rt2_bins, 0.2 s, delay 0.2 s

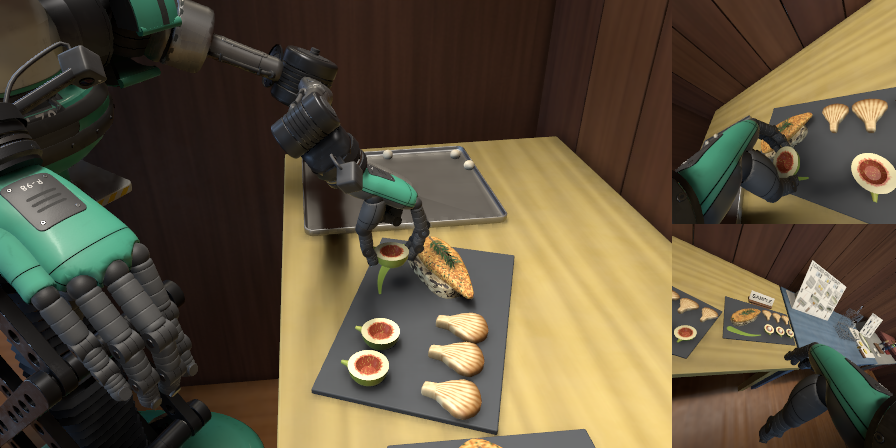R 466 -183 226, 0 0 -100, 100 0 0, 96, tips 15 -12 123, 21 106 124, 4 106 125, -13 107 122, -28 104 102. L 489 215 73, 0 -1 -100, -65 -76 0, 37, tips 15 -21 124, 23 -73 125, 7 -73 125, -10 -42 56, -22 -42 51. Base. Camera 773 -359 504, -47 72 -51, 85 52 -4

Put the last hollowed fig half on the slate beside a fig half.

0 128 128 128 128 128 128 0 128 128 128 128 128 128 128 128 128 128 128 128 128 128 128 132 121 122 129 128 138 196 128 128 128 128 128 128 128 128 128 128 128 128 128 128 128 128 128 128
